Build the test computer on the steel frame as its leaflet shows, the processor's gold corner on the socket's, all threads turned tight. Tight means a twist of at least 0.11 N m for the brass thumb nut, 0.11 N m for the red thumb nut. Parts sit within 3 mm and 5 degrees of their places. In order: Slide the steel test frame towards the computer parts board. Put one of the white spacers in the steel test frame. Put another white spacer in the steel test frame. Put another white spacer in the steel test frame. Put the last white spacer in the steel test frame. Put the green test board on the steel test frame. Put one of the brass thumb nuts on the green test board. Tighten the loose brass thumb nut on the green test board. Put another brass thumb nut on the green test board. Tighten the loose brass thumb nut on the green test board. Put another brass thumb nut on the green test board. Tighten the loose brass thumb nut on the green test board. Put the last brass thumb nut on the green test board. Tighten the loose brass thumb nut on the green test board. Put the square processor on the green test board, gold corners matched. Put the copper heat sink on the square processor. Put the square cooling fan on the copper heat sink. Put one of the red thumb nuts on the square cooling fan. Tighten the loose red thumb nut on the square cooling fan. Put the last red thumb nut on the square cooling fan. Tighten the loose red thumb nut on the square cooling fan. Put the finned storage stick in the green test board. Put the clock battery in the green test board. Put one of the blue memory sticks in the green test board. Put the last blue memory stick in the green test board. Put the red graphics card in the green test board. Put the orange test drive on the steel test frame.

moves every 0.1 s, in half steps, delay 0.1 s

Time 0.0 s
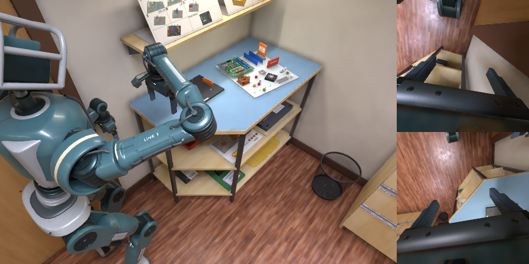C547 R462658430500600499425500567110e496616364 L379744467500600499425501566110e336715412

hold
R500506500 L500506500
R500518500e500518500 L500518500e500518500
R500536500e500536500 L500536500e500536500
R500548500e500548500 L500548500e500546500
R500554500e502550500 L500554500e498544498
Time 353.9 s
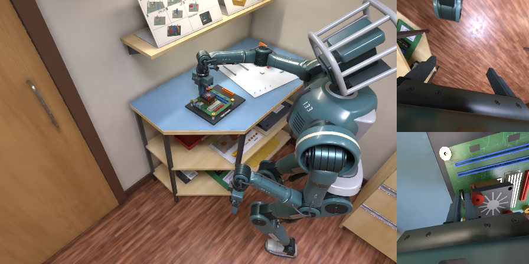C547 R500713515497600496572500431009e576663529 L538762384501600500469501405110e605733364

R518442524502496500500
R533446549506488501500
R551462576510478505500
R563482597515468507500
R570498608517464507500
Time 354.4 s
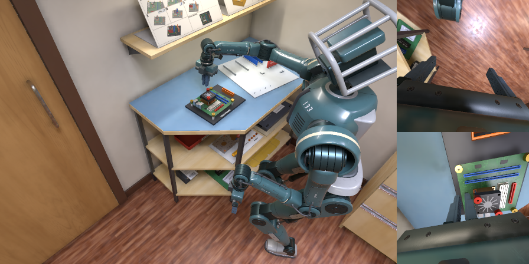C547 R508701527494600501580505440009e587659539 L538762384501600500469501405110e605733364

R572508608518464504514
R572512610518466504500
R572510610518466504500
R574510608520464502500
R576510604520464500500
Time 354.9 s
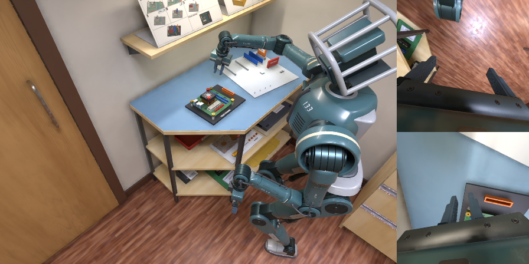C547 R525703553488598512593516467023e606659548 L538762384501600500469501405110e605733364

R580510603520464500500
R583510601520466500500
R585508599522466500500
R587508595522466498500
R591508592524466496500
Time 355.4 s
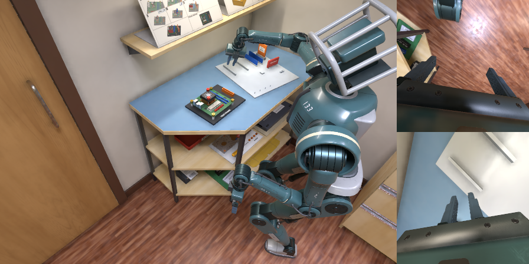C547 R546705579481595525598519501023e630659552 L538762384501600500469501405110e605733364

R594508590524466496500
R594508588524468496500
R596508586524468494500
R594510586524468494500
R590508580524470494500
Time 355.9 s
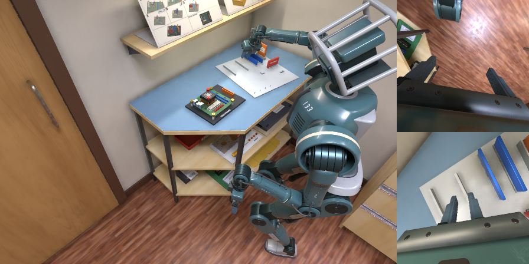C547 R572708605475589539593511536023e655655548 L538762384501600500469501405110e605733364

R579508571522474494500e543492486
R566510558518480494500e531500489
R548514544512488495500
R531514529506494497500
R515508513
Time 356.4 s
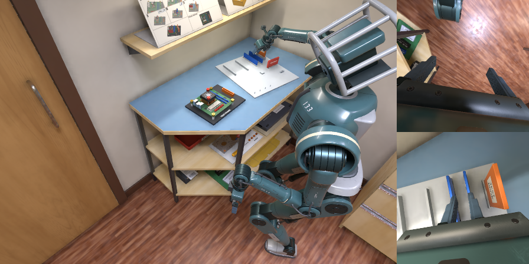C547 R589710620471583547585500553023e661654545 L538762384501600500469501405110e605733364

hold
hold
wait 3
R498500498
hold
hold
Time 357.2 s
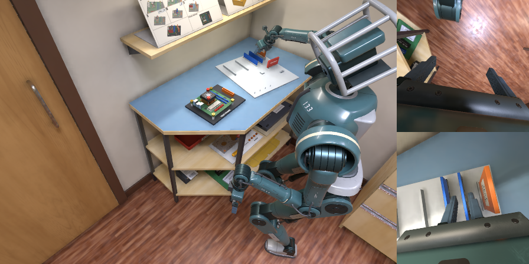C547 R591711621470583547585500553023e662654545 L538762384501600500469501405110e605733364

hold
R500516500
R498532498
R498534498
R500524500
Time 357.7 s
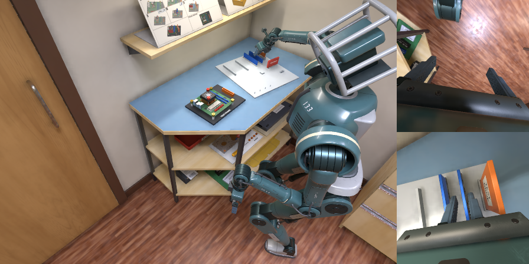C547 R590716621470583547585500553023e661654545 L538762384501600500469501405110e605733364

hold
R500504500
hold
R500500500500500500476
R500500500
hold
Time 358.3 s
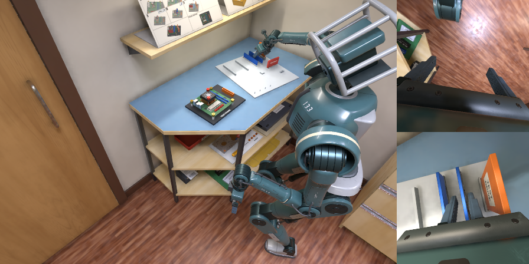C547 R590717621470583547585500553021e661654545 L538762384501600500469501405110e605733364

hold
hold
hold
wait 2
R500480500
R498460496
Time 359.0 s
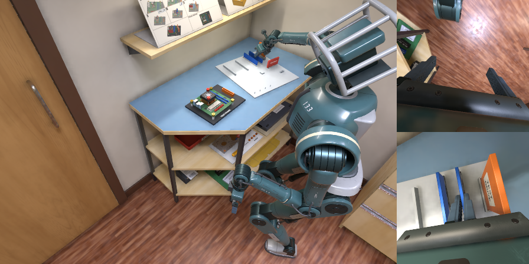C547 R590717621470583547585500553006e661654545 L538762384501600500469501405110e605733364

R488442481500498500500
R474440460
R458450432500496498500
R442468409500494500500
R432484396500492500500
